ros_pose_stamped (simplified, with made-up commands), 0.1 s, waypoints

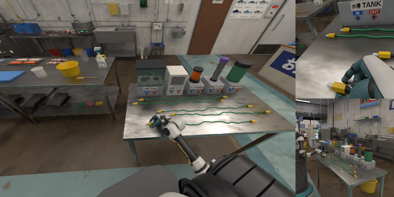R 437 -229 14, 23 66 -71, 93 -38 -5, 14, tips 15 26 124, 16 67 125, 6 44 74, -10 40 66, -22 39 59. Base. Head -24 42. Camera 82 -38 659, 66 -30 -69, -41 -91 1
pose: {position: {x: 0.4371, y: -0.2295, z: 0.0142}, orientation: {x: -0.773, y: -0.509, z: -0.301, w: 0.232}}
gripper: {position: 0.0143}
thumb: {thumb_x: 0.0152, thumb_y: 0.0261, thumb_z: 0.1241}
index: {index_x: 0.0156, index_y: 0.0673, index_z: 0.1254}
middle: {middle_x: 0.0061, middle_y: 0.0435, middle_z: 0.0742}
ring: {ring_x: -0.0100, ring_y: 0.0398, ring_z: 0.0658}
little: {little_x: -0.0215, little_y: 0.0395, little_z: 0.0593}
base: {forward: 0.0000, left: 0.0000, turn_left: 0.000}
head: {pan: -0.420, tilt: 0.733}

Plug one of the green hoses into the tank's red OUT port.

pose: {position: {x: 0.4374, y: -0.2289, z: 0.0122}, orientation: {x: -0.773, y: -0.508, z: -0.301, w: 0.231}}
gripper: {position: 0.0058}
thumb: {thumb_x: 0.0153, thumb_y: 0.0312, thumb_z: 0.1241}
index: {index_x: 0.0158, index_y: 0.0591, index_z: 0.1257}
middle: {middle_x: 0.0058, middle_y: 0.0436, middle_z: 0.0738}
ring: {ring_x: -0.0100, ring_y: 0.0400, ring_z: 0.0666}
little: {little_x: -0.0211, little_y: 0.0394, little_z: 0.0584}
base: {forward: 0.0002, left: 0.0006, turn_left: 0.000}
head: {pan: -0.418, tilt: 0.733}
